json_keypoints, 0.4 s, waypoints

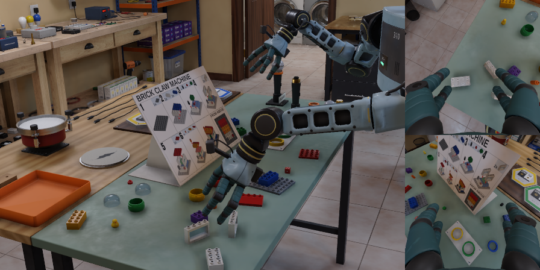R 440 -360 259, 66 22 -72, 31 -95 0, 112, tips 19 -66 131, 19 66 131, -19 66 131, -19 -66 131. L 638 364 131, 54 -3 -84, -5 -100 1, 78, tips 19 47 131, 19 -47 131, -19 -47 131, -19 47 131. Base. Camera 685 1376 669, -2 -94 -35, -100 4 -4
{"right": {"points": [361.0, -385.7, 345.8, 419.7, -297.3, 259.3, 460.4, -422.5, 259.2], "thumb": [18.6, -65.9, 131.1], "index": [18.6, 65.7, 131.2], "middle": [-18.6, 65.7, 131.2], "ring": [-18.6, -65.8, 131.2]}, "left": {"points": [573.2, 368.4, 232.0, 636.1, 315.0, 131.9, 640.8, 413.3, 130.9], "thumb": [18.6, 47.3, 131.3], "index": [18.6, -47.3, 130.8], "middle": [-18.6, -47.3, 130.9], "ring": [-18.6, 47.0, 131.3]}, "base": [0.0, 0.0, 0.000]}

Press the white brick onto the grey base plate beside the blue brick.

{"right": {"points": [361.2, -385.4, 345.8, 419.9, -297.0, 259.3, 460.6, -422.2, 259.2], "thumb": [18.6, -65.8, 131.2], "ring": [-18.6, -65.7, 131.2]}, "left": {"points": [591.2, 399.1, 178.7, 659.8, 354.5, 78.1, 653.4, 452.7, 78.2], "thumb": [18.6, 47.6, 131.1], "index": [18.6, -47.7, 130.8], "middle": [-18.6, -47.7, 130.9], "ring": [-18.6, 46.8, 130.8]}}
